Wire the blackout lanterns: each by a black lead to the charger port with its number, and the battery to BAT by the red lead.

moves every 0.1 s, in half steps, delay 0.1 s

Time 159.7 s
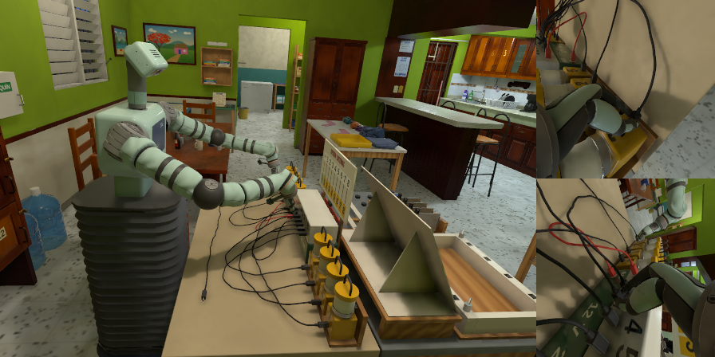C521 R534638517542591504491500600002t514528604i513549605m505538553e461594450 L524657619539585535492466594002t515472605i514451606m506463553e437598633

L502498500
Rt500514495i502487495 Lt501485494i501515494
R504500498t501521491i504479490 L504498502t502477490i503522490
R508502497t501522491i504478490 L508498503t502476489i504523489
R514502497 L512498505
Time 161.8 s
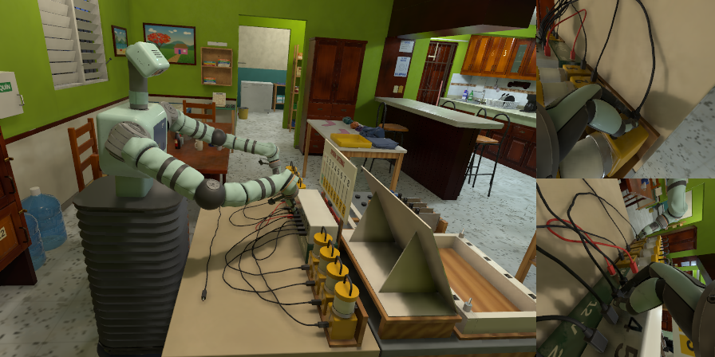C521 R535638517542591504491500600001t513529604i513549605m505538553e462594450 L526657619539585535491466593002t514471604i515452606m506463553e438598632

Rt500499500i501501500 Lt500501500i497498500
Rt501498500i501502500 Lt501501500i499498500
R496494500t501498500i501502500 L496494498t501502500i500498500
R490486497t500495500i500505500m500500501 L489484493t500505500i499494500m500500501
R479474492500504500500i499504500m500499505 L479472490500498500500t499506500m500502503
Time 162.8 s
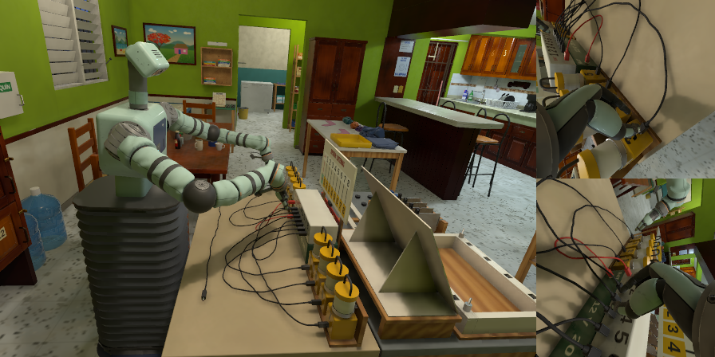C521 R521628506543590495511500599012t513522604i513557605m505537559e452587428 L512643613536584540472469591012t513478604i513444605m506464558e424594648

R428488405502548502500t500502500i500498500m500499503 L426476473491452493500t500498500i500501500
R432498404500548502500t500507498i501493498m499500500 L428488475491454493500t500494499i500504499e460512517
R432502404500548502500t500498501i500502501m500500501 L430494476493454491500t501487496i502511497m500500498
R432508404500548502500 L430498476493454491500t500501501i500499501m500500501
R432512404498548500500i499503501 L428500475493454491500
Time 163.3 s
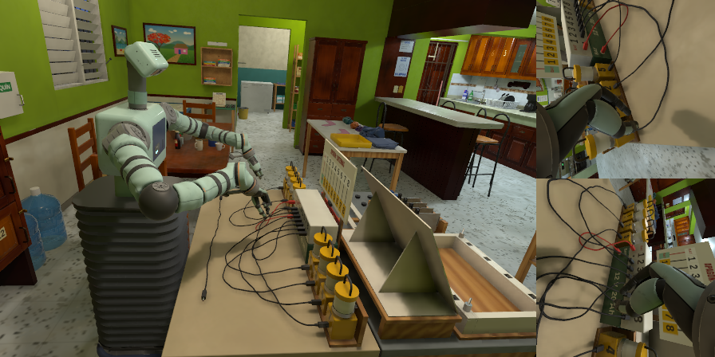C521 R502626480536591478554499584005t513526604i513552605m505536562e432580407 L492639606524585547433479571000t513469603i514452603m505464561e412597653

R430516405498548500500 L428502475493454491500t499508502
R430522405500546502500 L428504475493456493500
R430526407500546502500 L428506475493456493500t500502500
R430530409498546502500 L428510475493456493500
R430536409498546500500 L432512476493456493500
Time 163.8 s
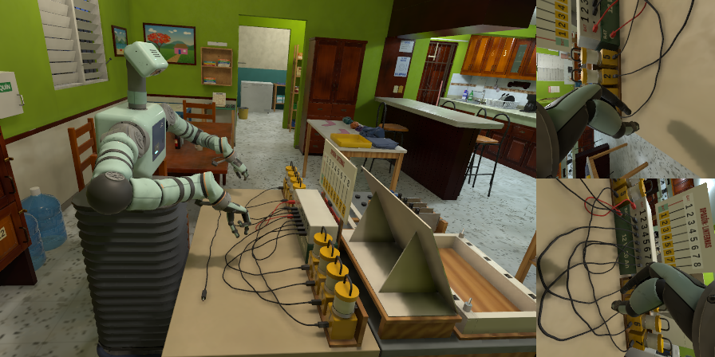C521 R483633454523591465585499553009t513524605i513554605m505536563e412569398 L471641600510587547408490538008t513476605i513446606m505464563e405608649

R432540412498544500500 L438516476495456491500
R435546414498544502500 L440522477495458493500
R441552420498540502500 L442528479495462493500
R452554435498532500500 L449536481496470496500
R466552451498524500500 L457538486498478498500
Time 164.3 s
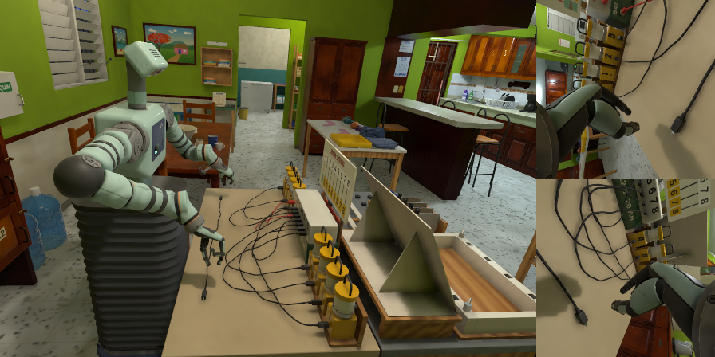C521 R465646431508591459598500517009t513524605i513554605m505536563e402563396 L455647593500590543400499501009t513476605i513446606m505464563e394626636

R481538470498514500500 L470532493500486498500
R491524487500508502500 L484524497
R498510496 L494512499
hold
hold
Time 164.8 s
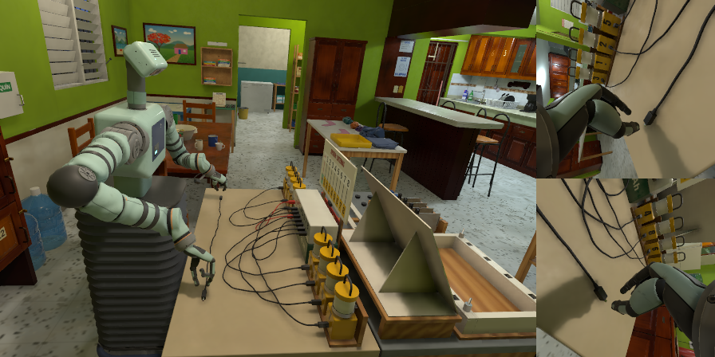C521 R462654426503591458600500508009t513524605i513554605m505536563e401568396 L449654592497590543400500492009t513476605i513446606m505464563e390628634

R498496502
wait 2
L500498502
R500496504
hold
L498498502
hold
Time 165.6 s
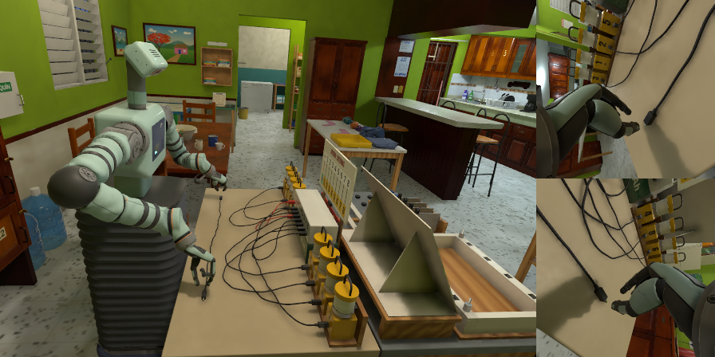C521 R462654426503591458600500508009t513524605i513554605m505536563e401568396 L450654592497590543400500493009t513476605i513446606m505464563e390628634

hold
R500508502 L498508502
R500520504 L500520502
R499526506 L500526502500498500500e507492511
R499528506 L498530502
R500524504 L498526502
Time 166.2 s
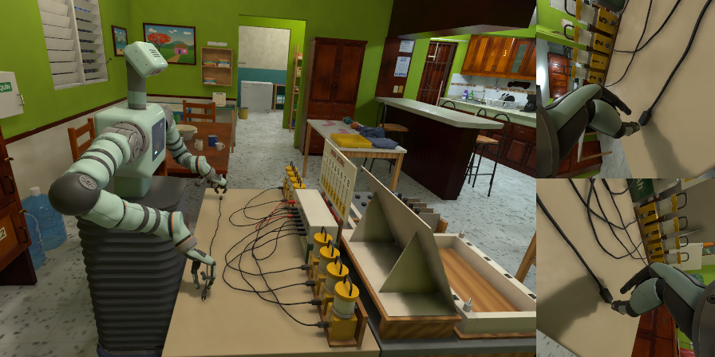C521 R462659427503591458600500508009t513524605i513554605m505536563e400576396 L450659592496590543400500492009t513476605i513446606m505464563e391627636

R498518502t500504500i501497500 L498520502t500496500i500503500
R498512502t500507500i501495500 L498512502t500494500i500505500
R498506502i501495500 L498506500i500506500
Rt500506500i500495500 Lt500494500i500506500
Rt500503499i500497499 Lt500497499i500504499
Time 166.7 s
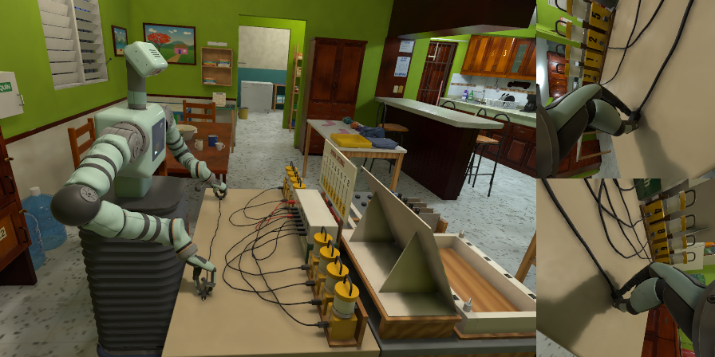C521 R462664427503591458600500508003t513528605i513551606m505536563e399580396 L450663592496590543400500492003t513472605i513449606m505464563e391626636

R498498500t501507497i501493497m500500498 Lt501493497i501507497m500500498
Rt501511496i502489496m500500497 Lt501489496i502511495m500500497
hold
Rm500500497 Lm500500497
Rm500500497 Lm500500497
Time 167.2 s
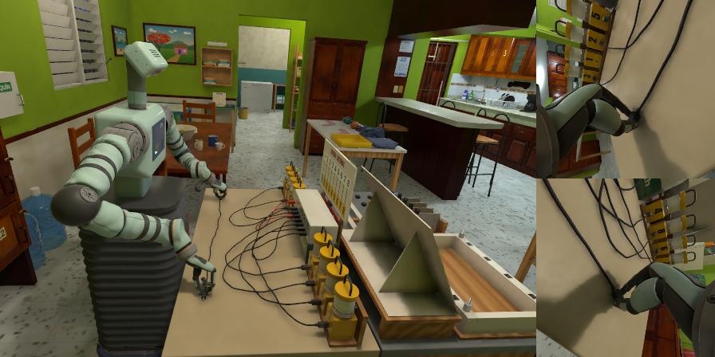C521 R462664427503591458600500508001t513529604i513550605m505536560e399580396 L450663592496590543400500492002t512471604i513451605m505464560e391626637

hold
R498496502 L500496502
R500484504m500500497 L500484502i502510497m500500497
R503466508500496498500 L504466500500504500500
R514442521500488498500 L514446501500512500500e519490508
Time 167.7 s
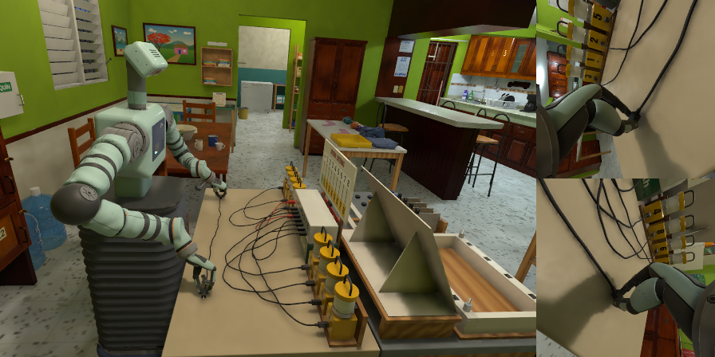C521 R463661428504591458600500509002t513529605i514550605m506537556e400577396 L450660592497590543400500493002t512471604i514450605m505463556e391626636

R527426539500482500500m500500498 L528430505500518502500t502489497m500500498e533482515
R537422556498474500500 L540426506502526502500e546470520
R546424570500466500500 L550430506504532502500e555454531
R549432581500462500500m500501499 L554442507504536504500m500499498
R548442589500460500500 L554454507502538504500
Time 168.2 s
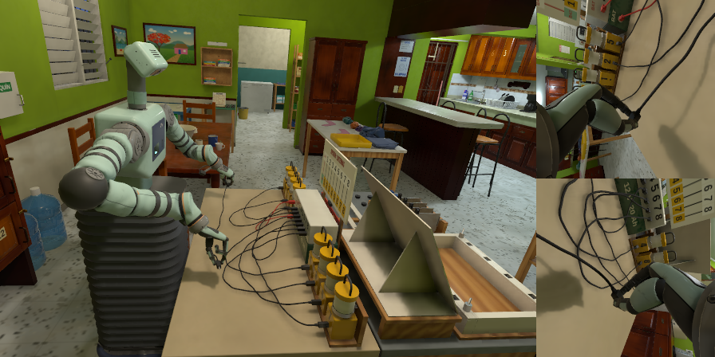C521 R474641444515590460594500535002t513529604i514550605m506537554e408570397 L462642593506589544402497519002t513471605i514450606m505463554e404616643

R548452593502460500500 L554466507502540504500
R550458595502460500500 L554474507502540504500
R550464597500458498500 L554482507502540502500
R549470601500456498500 L554488507502542502500
R549474603502456500500 L553494509502542504500
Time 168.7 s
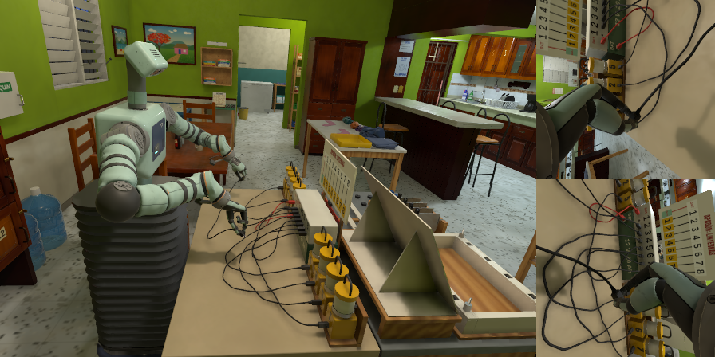C521 R488631470529590468573501568002t512529604i514550605m506538553e424581404 L478636594519589542416492554002t513471605i514450606m505462553e411601651

R547478603502458500500 L553498509502542504500
R547482603502456498500 L553502509502544502500
R547486603502454498500 L553506509502544502500
R547490603502456500500 L553508509502544504500
R549494603502456500500 L555512509504544504500
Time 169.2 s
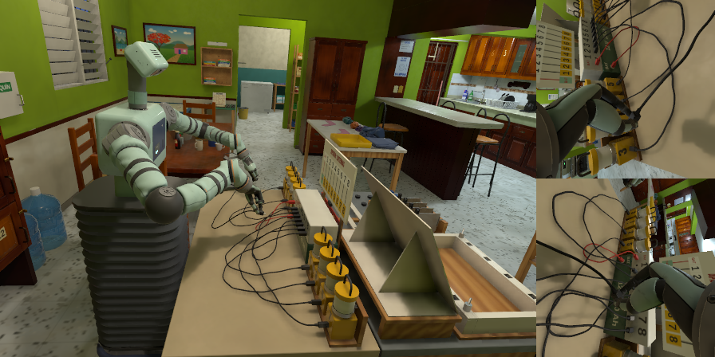C521 R502627499539591483539500592002t512529604i514550605m506538553e445587419 L494638596531589534446487583002t513471605i514450606m505462553e417593652

R551498601502456500500 L557516509504544502500
R555502597502456498500 L557522509502544502500
R560508592502458498500 L563530510502542504500
R563516582500462498500t502510497m500500499 L568538508504538502500
R561526560500472498500 L564544508504528500500
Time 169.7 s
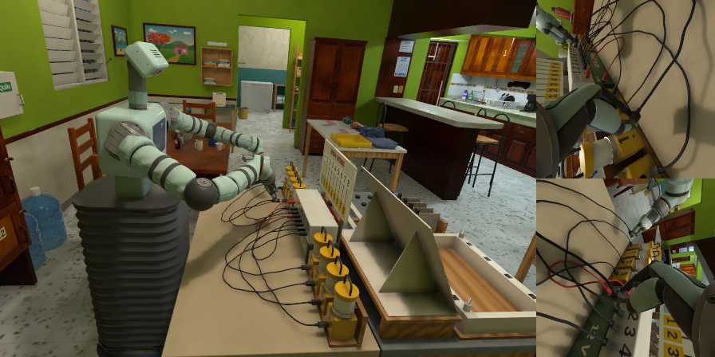C521 R519629526542591500499500600002t512529604i514550605m506538553e461589443 L512646599539589522483483597002t513471605i514450606m505462553e428594644

R553534537502484500500 L554546505502516500500
R539532518502492500500 L538538501502508500500
R526526506500498498500 L524528500
R516518499 L512516501502502498500
R508510499 L506508501
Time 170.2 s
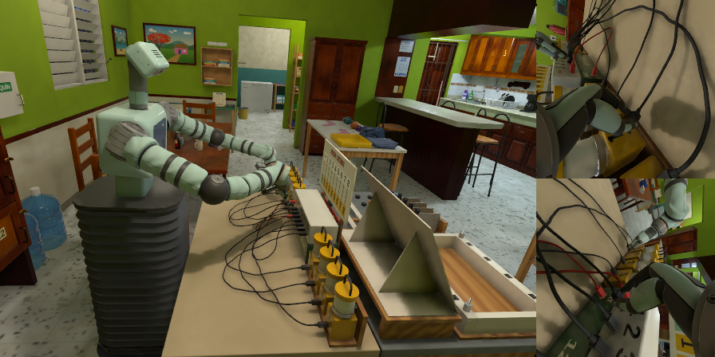C521 R529637532542591504491500600002t513529605i514550605m506538552e464592456 L523656600540589519491483598002t513471605i514450606m505462553e436599634

hold
hold
R498498498
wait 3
L498496498
R496496498
hold
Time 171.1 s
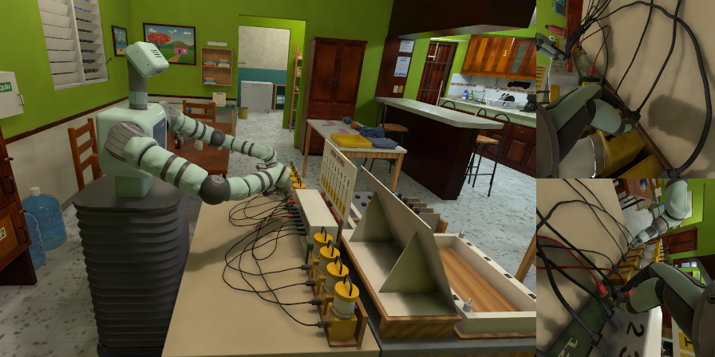C521 R530638532542591504491500600002t513529605i514550605m506538552e464593456 L523656600541589520491482598002t513471605i514450606m505462553e437599633

L496496498
hold
hold
hold
R502498500 L502496500
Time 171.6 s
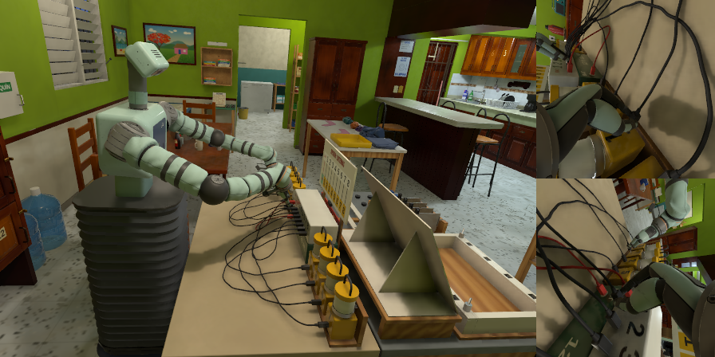C521 R530638532542591504491500600002t513529605i514550605m506538552e464593456 L523656599541589520491482598002t513471605i514450606m505462553e436599633

R506498503 L508496503
R508496503 L510496503
R508496501 L508496501
R508498499 L508498501
R508500497 L506498503
